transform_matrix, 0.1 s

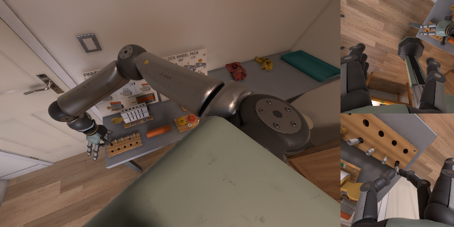R 513 68 73, 1 -1 -100, -31 95 -1, 5, tips 0 -13 144, 23 97 134, 0 10 146, -23 97 134. L 454 323 430, 0 0 -100, 0 -100 0, 126, tips 0 76 145, 23 -74 147, 0 -74 147, -23 -74 147. Base. Head -41 56. Camera 109 -45 689, 42 -37 -83, -66 -75 0
right matrix: -0.951 -0.308 0.007 0.513 -0.308 0.951 -0.005 0.068 -0.005 -0.007 -1.000 0.073; gripper: 0.005; thumb: 0.000 -0.013 0.144; index: 0.023 0.097 0.134; middle: 0.000 0.010 0.146; ring: -0.023 0.097 0.134
left matrix: 1.000 0.000 -0.003 0.454 0.000 -1.000 0.000 0.323 -0.003 0.000 -1.000 0.430; gripper: 0.126; thumb: 0.000 0.076 0.145; index: 0.023 -0.074 0.147; middle: 0.000 -0.074 0.147; ring: -0.023 -0.074 0.147
base: 0.000 0.000 0.000
head: -0.722 0.972

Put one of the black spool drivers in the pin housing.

right matrix: -0.952 -0.307 0.005 0.513 -0.307 0.952 -0.006 0.067 -0.003 -0.008 -1.000 0.110; gripper: 0.000; thumb: 0.000 -0.004 0.140; index: 0.023 0.090 0.139; middle: 0.000 -0.006 0.139; ring: -0.023 0.091 0.139
left matrix: 1.000 0.000 -0.003 0.454 0.000 -1.000 0.001 0.323 -0.003 -0.001 -1.000 0.430
